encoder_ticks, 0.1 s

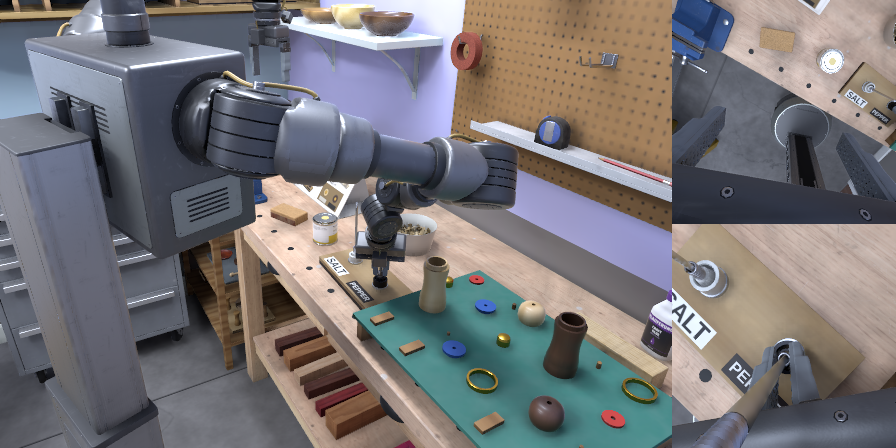R joints 74 31 -110 105 -41 -34 -65, 514 -139 69, 35 24 -90, 58 -82 0, 12. L joints 135 26 -130 89 -74 40 144, 554 290 468, 0 0 -100, 0 -100 0, 110. Torso joints 925. Base. Camera -319 -783 725, 65 61 -45, 69 -72 1
2886,2401,798,3239,1577,1664,1309,12,3585,2344,567,3062,1203,2501,3690,110,925,0,0,2048

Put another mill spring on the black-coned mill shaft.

2885,2401,798,3237,1578,1665,1307,30,3585,2343,566,3061,1203,2502,3689,110,925,0,0,2048
